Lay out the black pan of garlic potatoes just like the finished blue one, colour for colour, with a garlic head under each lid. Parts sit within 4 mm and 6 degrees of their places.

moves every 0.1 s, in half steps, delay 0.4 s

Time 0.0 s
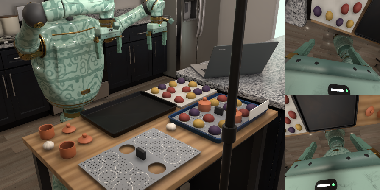C523 R459583565500600499432500427110e397532528 L516592634500600501431500427110e508547706

hold
B502500499
B506500496
R500500500 L500500500 B511501492
B516501489
L501500499 B520501487
B523501485
B524501484
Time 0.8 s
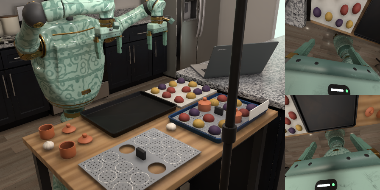C523 R460582563500600499431500428110e397532526 L517592632500600501431500428110e510547703

B523501485
B520501486
B517501489
B512501492
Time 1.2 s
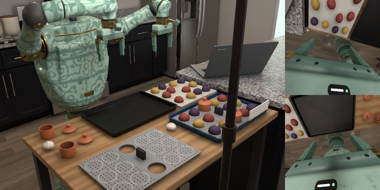C523 R464583553500600499428500431110e400532520 L524592620500600501428500431110e520547691

B506500496
hold
hold
hold
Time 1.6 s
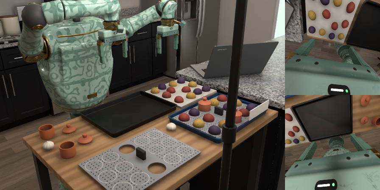C523 R466583546500600500426500433110e401532515 L529592610500600501425500434110e527547682

hold
hold
hold
R500500497500500500460 L499500502500500500460
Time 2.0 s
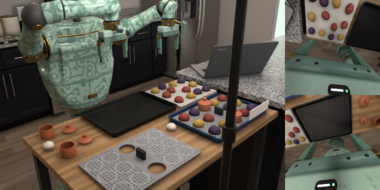C523 R466582546500600499425500433110e401532514 L529592610500600501425500434110e527547681

R506510481497500497460 L503508508498502499460
R512522460494500495460 L511518515497504497460e507538517
R520536435491500492470 L516528524494506495478e506558527
R527544415488500489500 L520538531492508493500e501570538
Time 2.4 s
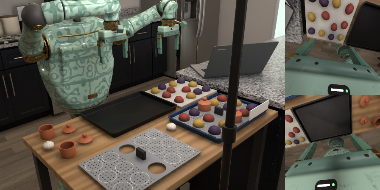C523 R466583545500600499425500433098e401532514 L529592610500600501425500434109e528547681

R529550406486500488500 L524546537492510493500e494576546
R529550403485500487500 L527550542492512493500
R529550403485500487500 L528552544491512492500
R529550403485498487500 L527552542491510492500
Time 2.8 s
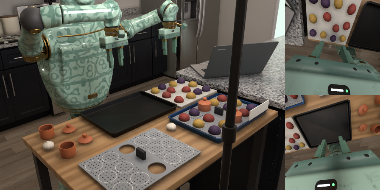C523 R471590532505600494425500433040e400536511 L532598614503600497422500437055e528558688

R529552403485498487500 L527552542491510492500
R529552403485500487500 L525552541491512492500
R530552402485500487500 L525554541491512492500
R530552402485500487500 L525554541491512492500
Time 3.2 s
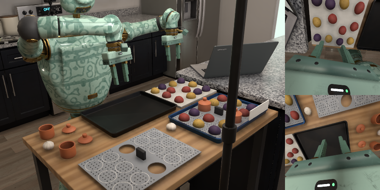C523 R477601512514598484426500433040e399543506 L538610623507599489417500444055e524573699

R529552403485500487500 L524554540491510495500
R531552404485500487500 L522554538491510495500
R531554404485500487500 L521550534491510495500e455538524
R529554406485500487500 L517544529494508495500e463530518
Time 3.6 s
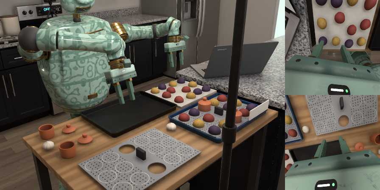C523 R484612491523594474426500433040e399553503 L544621631511598481412500452055e514587708

R527552409485498487500 L513534522497506497500e474530509
R526552416486498488500 L509526514497504497500
R521544433488500489500 L505516507
R516536455492500491500 L500504503500500500500
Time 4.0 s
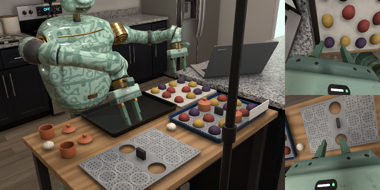C523 R491623470531589465426500433040e403564502 L549632638512596474409500459055e505596713

R508518475 L497498500
hold
hold
hold
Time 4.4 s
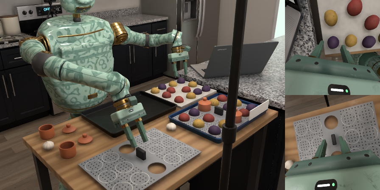C523 R495633456537583459426500432040e408574503 L550636640512595472408500461055e502600714

hold
hold
hold
R500496500
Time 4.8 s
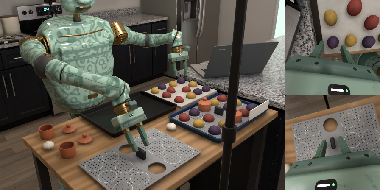C523 R496634455538583459426500432040e408575504 L550636640512595472408500460055e502600714

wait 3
R500520503
R502538504500502500500
R500542503
R500534500
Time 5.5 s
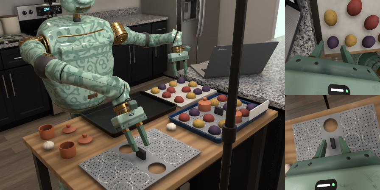C523 R496634455538583459426500432040e408575504 L550636640512595472408500460055e502600714

R499520502
hold
hold
R500498500
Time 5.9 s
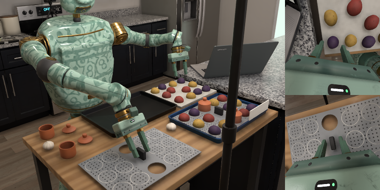C523 R496642455538583458426500433040e410580505 L550636640512595472408500460055e502600714

hold
R500500500500500500460
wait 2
R499498502
hold
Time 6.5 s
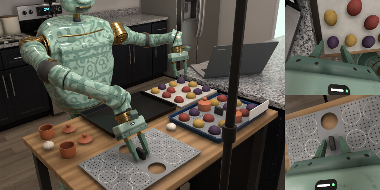C523 R496643455538583459426500433035e410581505 L550636640512595472408500460055e502600714

hold
hold
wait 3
R499498502
hold
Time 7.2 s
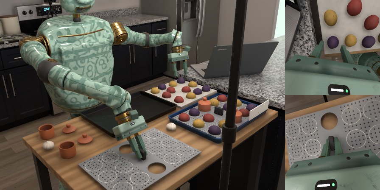C523 R496643455538583458426500433014e410581505 L550636640512595472408500460055e502600714

hold
R496478510
R494458522
R492444546
R488442572
R486450592
R484464600
R483476605
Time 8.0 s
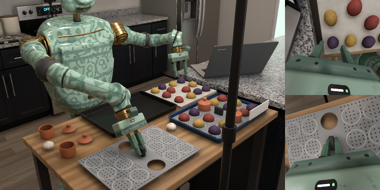C523 R495638458537583458426500433014e406575503 L550636640512595472408500460055e502600714

R483480605
R483484607
R483488607
R483492607
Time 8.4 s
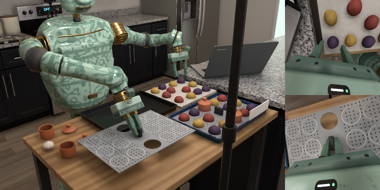C523 R492630478537583458425500433014e401565501 L550636640512595472408500460055e502600714

R483494607e521488513
R483496607
R483502607
R483506607
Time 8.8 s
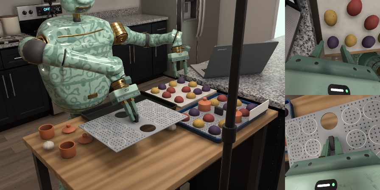C523 R488628500537583458425500434014e403559503 L550636640512595472408500460055e502600714

R484508606
R485512602
R485518593
R488524572
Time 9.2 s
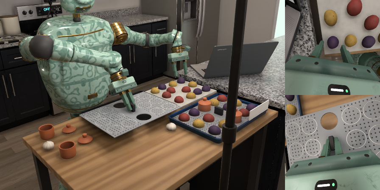C523 R484628522537582458425500434014e410557507 L550636640512595472408500460055e502600714

R492524546502500501500
R494514522
hold
R499498502
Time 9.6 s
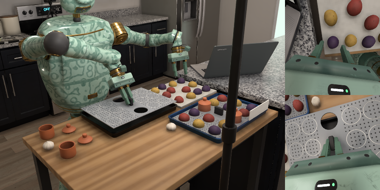C523 R481632543537582457425500433014e421557515 L550636640512595472408500460055e502600714

hold
R500498500 L500502500
R498512499 L498518496e499494504
R498526499498500499500 L499532492e502488504
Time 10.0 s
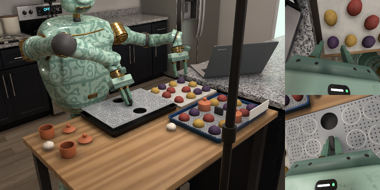C523 R481635547537583458425500434014e423559516 L550636640512595472408500460055e502600714

R500530500 L498536493e500486506
R499524502 L498532499e499484507
R497512503 L499518502
hold
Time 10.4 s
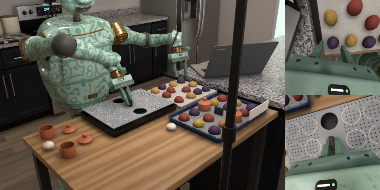C523 R481638546537583458425500434014e424561516 L550639639512595472408500460055e502598714

R499498502
hold
hold
hold
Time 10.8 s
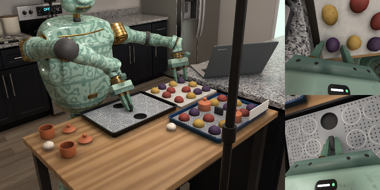C523 R481642547537583458425500434014e425564517 L550644638512595472408500460055e503596715

hold
L499498502
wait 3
R500500500500500500516 L499500502498500499487
hold
hold
L498498499499500502497
hold
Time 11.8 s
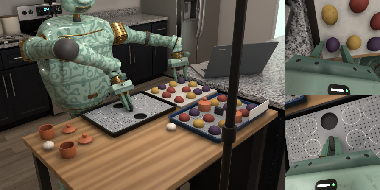C523 R481642547537582457425500434014e425564517 L550644639512595472408500460054e502597715

L500498500500500500496
L500498500501500498509
L500500500500500500490
hold
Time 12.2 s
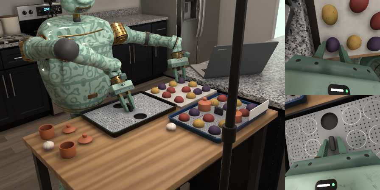C523 R481642546537582458425500434030e425564517 L550644639512595471408500460043e502597715

L499498502500500500500
hold
hold
hold
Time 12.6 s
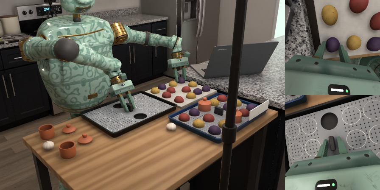C523 R481642546537582458425500434030e425564517 L550644639512595471408500460042e502597715

hold
hold
R498500499
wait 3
R500498500 L500500500500500500513
hold
hold
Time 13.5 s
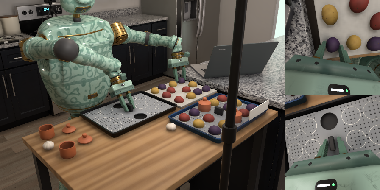C523 R481643546537582458425500434030e425564517 L550644639512595471408500460042e502596715

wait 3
L500500500513500506500
L500502500525500511500e557434478
L500502497520500510500
hold
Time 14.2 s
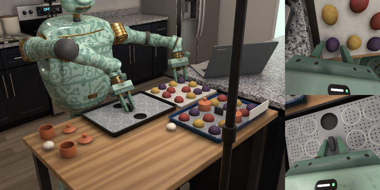C523 R481642546537582458425500434030e425564517 L550644639512595471408500460055e502596715

hold
hold
L500498500500500500487
hold
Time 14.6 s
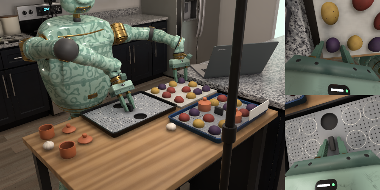C523 R481643546537582458425500434030e425564517 L550645638506598484408499460055e510587711

hold
L499500502
hold
hold
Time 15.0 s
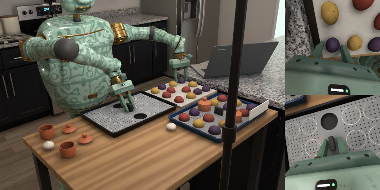C523 R481642546537582458425500434030e425564517 L550645638506598484408499460044e510587711

R499478502500500500540 L498482499
R498454499500500500540 L497464495
R495432496502500501540 L489452477500498500500
R489426485503500503512 L481448454500494500500
R470452455508504507500e444474461 L475456435500492500500
R450486427512508511500e423498443 L469468420500490500500
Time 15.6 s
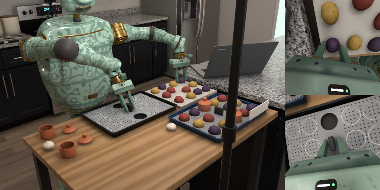C523 R481639546537582458425500434044e423560516 L550642638506598484408499460044e511586711

R441502413514510512500e411512438 L466478412500490500500
R439506412514510512500e409510446 L466486412498490499500e552452434
R441504413515512510500 L466492414497490500500e549448429
R441504413515512510500 L466494414499490502500e546446418
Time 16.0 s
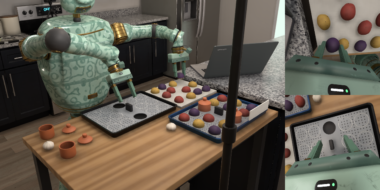C523 R477628540534585460424500435070e412554509 L546633628507598484410500456044e519579704

R439506415515510510500 L466500414499490502500e540452412
R441506413515510510500 L467502413499490502500
R442504414515510510500 L467502413497490500500
R442504414515510510500 L467504413498490499500
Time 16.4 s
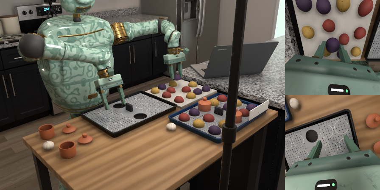C523 R464629521524592468419501441072e391557499 L538630610509598485414500449044e530569688

R442504414515510510500 L467508413498492499500
R441506413515510510500 L467510413499490502500
R441506416515510510500 L468510416499490502500
R442506417516510509500 L468512416497490500500
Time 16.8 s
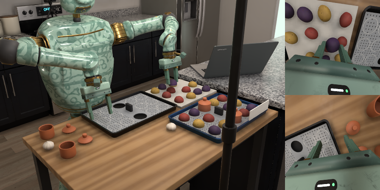C523 R451630503515596478415501447072e374559495 L531631591510599486418500442044e536560666

R444508419515510508500 L469514420497492500500
R447512424513510509500 L473516428499492502500
R459514440510508506500 L479518445500494500500
R472514459507504504500 L488518463498496499500
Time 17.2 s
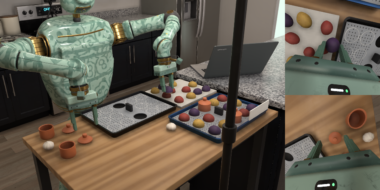C523 R439631484507599489412501453072e364561495 L524634573511599487423500436044e537557644

R483508480503502503500 L495510482
hold
hold
R502498501
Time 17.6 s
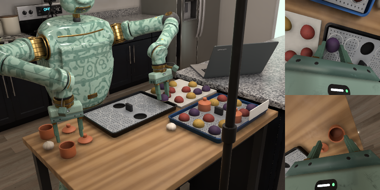C523 R429634470502600499409501459072e362564495 L519638559512599488427501432044e534558629

L500500500
hold
R500510503 L499504502
R500526503 L500516503500498500500
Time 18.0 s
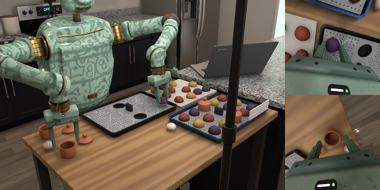C523 R428635468501600500409501459072e362564495 L518639557512598487427500432044e534558629

R500538503 L500524503
R502536501 L500522500
R502526501 L500514500
R499510502 L499506502
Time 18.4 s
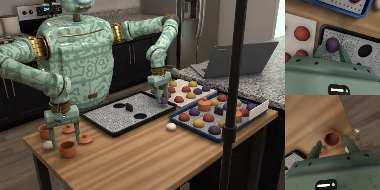C523 R428637468501600500409501459072e362565495 L518640557512598487427500431044e534559628

hold
hold
hold
R500500500500500500481 L500500500500500500508
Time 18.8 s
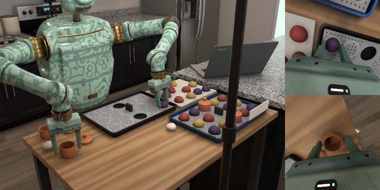C523 R428643468501600500409501459072e363568494 L518644557512598487427500431044e534562628

hold
hold
R499498502 L499498502
hold
R499498502500500500496
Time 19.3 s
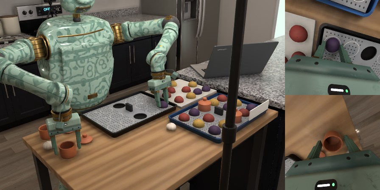C523 R428643468501600500409501459058e363568494 L518644557512598487427500431052e534562628

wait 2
R505478507 L500480500500500500505
R514460515 L502462504
R533450535 L514454523502492501500
R552450553 L529456546503484503500
R565458565e524484503 L542468564505478504500e510476565
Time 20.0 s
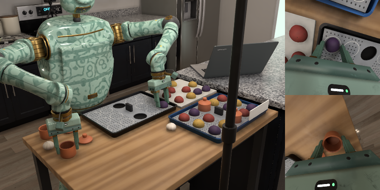C523 R429642469501600500409501459056e363567494 L518643557512598488427500431054e534561628

R570468572e553480504 L550480576503474505500e508484576
R571480573 L552490580503472505500
R573482575 L553492579505472504500
R573490575 L552498580505472504500
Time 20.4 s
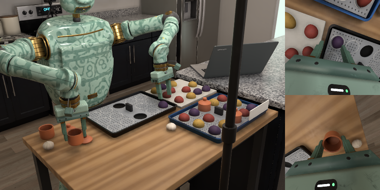C523 R438632479501600499409501459056e369563495 L524634566512599490435500424057e535555637

R574494573 L553498579505472504500e502524579
R573496575 L553500582503472505500e499534579
R573498575 L553500582503470505500
R573502575 L552502580503470505500e492530570
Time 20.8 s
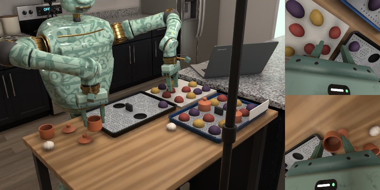C523 R454629494500600499409500459056e383560496 L535632582509599494452500412057e537556655

R573506575 L553504579503472505500e489532565
R573508575 L553506579502472504500
R571512573 L552506577502472504500
R568516571 L547510573502474504500
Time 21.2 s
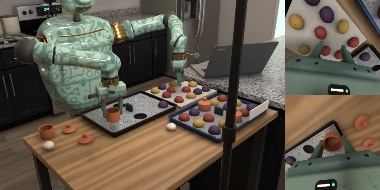C523 R470629510500600499409500459056e399560501 L547632599506600498472500404057e536562671

R562522565 L543512567502476504500
R547526549 L535514552502482504500
R529526531 L524514537502488501500
R512518513 L511508518500492500500
